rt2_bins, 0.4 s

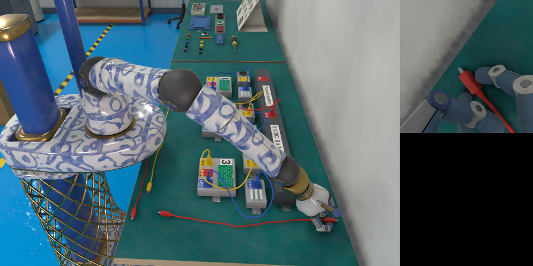R 725 -214 18, 62 7 -78, -77 -9 -63, 31, tips 0 29 102, 19 9 145, -19 9 145. Base. Camera 400 -826 780, -5 79 -61, 100 5 -2

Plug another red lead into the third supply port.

0 128 128 128 128 128 128 245 128 128 128 115 122 125 142 122 125 128 128 128
